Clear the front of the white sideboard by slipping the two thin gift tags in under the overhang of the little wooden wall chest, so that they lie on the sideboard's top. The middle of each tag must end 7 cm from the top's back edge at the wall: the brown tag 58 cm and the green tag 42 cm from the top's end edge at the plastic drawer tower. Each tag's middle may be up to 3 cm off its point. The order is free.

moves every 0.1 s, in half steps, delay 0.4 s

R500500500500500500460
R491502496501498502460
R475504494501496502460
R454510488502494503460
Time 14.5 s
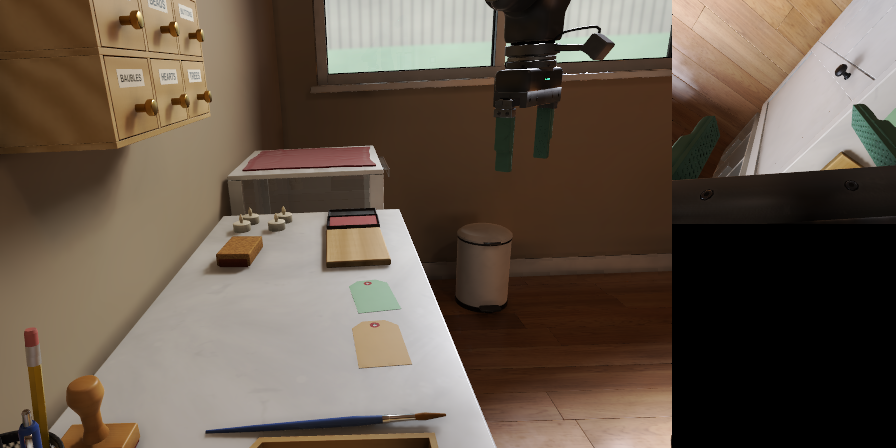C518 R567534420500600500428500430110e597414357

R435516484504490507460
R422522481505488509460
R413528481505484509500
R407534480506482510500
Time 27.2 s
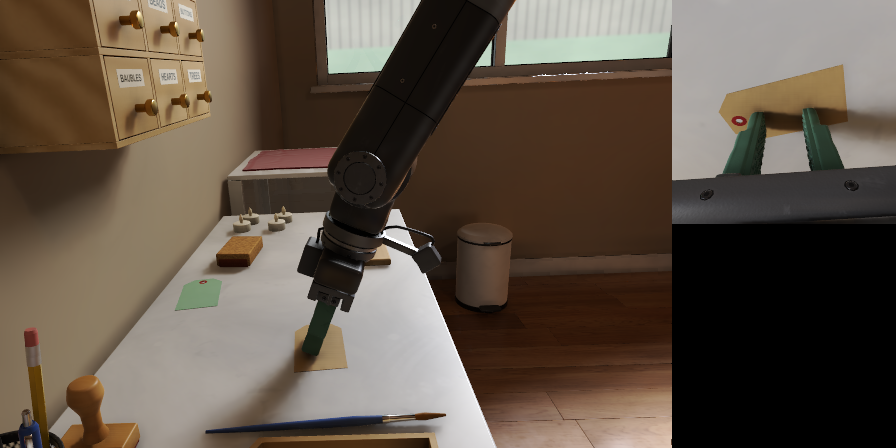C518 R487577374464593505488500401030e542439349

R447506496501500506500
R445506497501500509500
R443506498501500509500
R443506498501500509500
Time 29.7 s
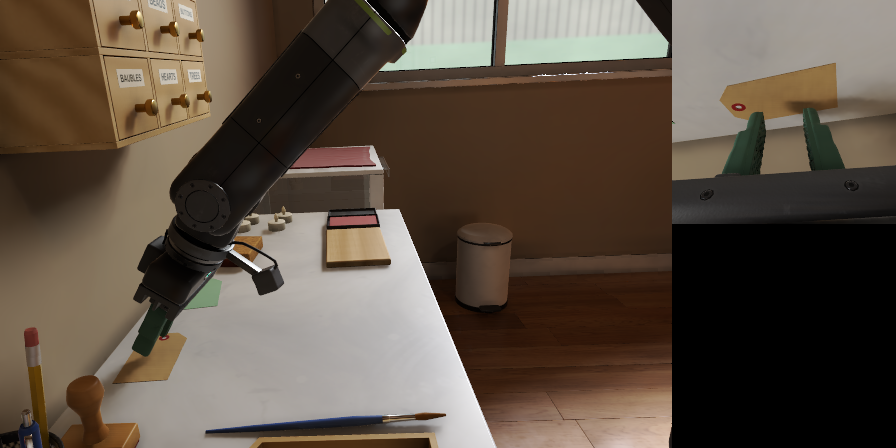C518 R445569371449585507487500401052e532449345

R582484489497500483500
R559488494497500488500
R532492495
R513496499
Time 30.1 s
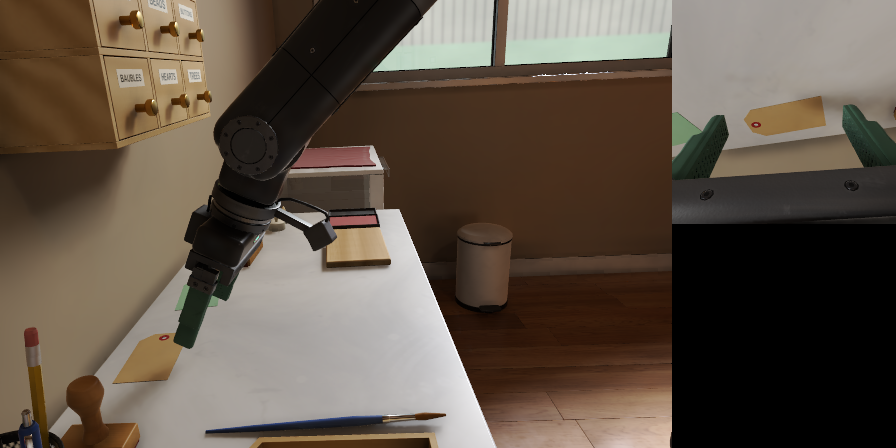C518 R465563369461592505487500401110e543438344

hold
hold
hold
hold
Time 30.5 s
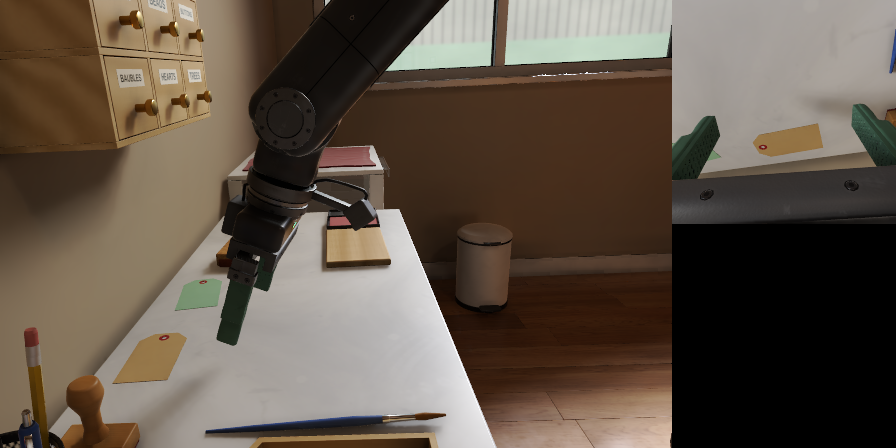C518 R472562367466594504487500401110e547435344

hold
hold
hold
hold
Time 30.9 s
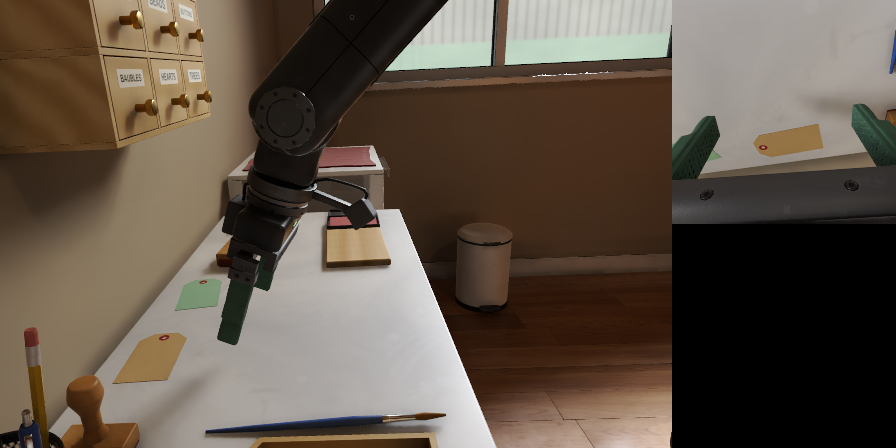C518 R472562368466594504487500401110e547435344

hold
hold
hold
hold
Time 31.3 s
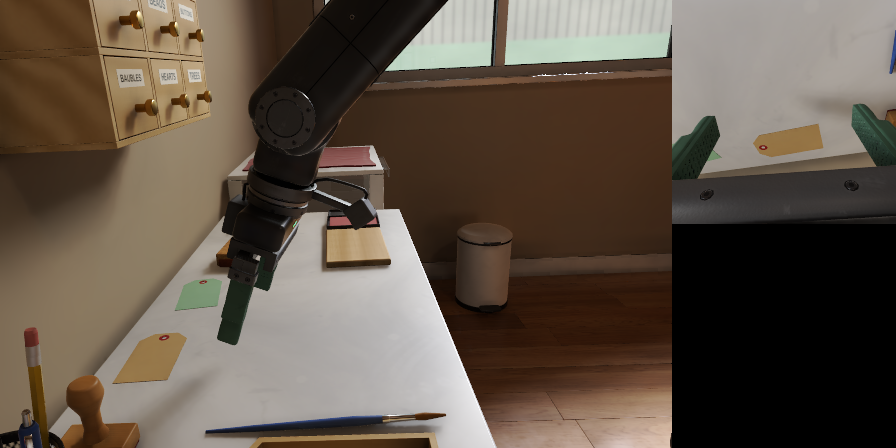C518 R472562368466594504487500401110e547435344

done
